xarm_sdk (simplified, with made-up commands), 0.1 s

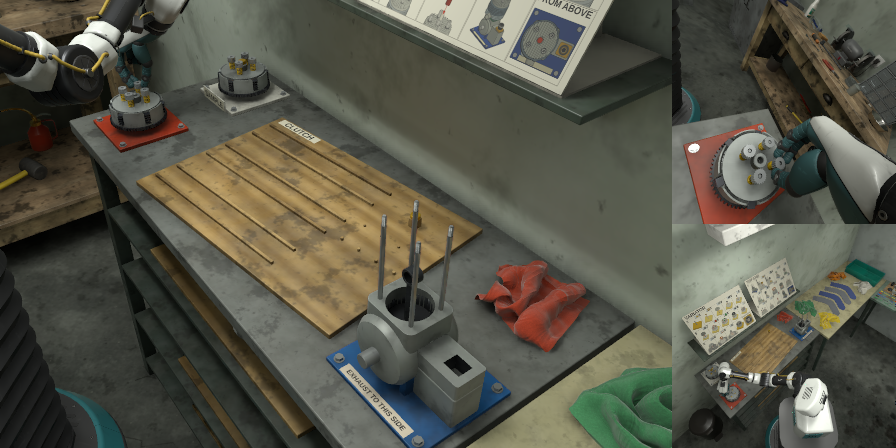R 531 -272 99, 0 0 -100, 19 98 0, 12, tips 15 31 124, 24 58 126, 6 58 125, -10 40 66, -21 39 59. Base. Camera -761 -871 759, 78 10 -61, 13 -99 0
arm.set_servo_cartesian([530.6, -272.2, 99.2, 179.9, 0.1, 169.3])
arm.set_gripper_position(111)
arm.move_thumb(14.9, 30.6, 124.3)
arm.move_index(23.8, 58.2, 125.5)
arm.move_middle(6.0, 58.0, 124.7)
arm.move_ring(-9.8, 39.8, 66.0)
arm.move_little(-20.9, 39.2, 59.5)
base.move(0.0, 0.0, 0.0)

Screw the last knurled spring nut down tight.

arm.set_servo_cartesian([529.9, -271.9, 99.2, 179.9, 0.0, 142.9])
arm.set_gripper_position(0)
arm.move_thumb(16.9, 47.1, 119.2)
arm.move_index(22.1, 51.0, 122.8)
arm.move_middle(6.0, 52.4, 122.2)
arm.move_ring(-9.8, 40.3, 63.6)
arm.move_little(-20.9, 39.2, 57.5)
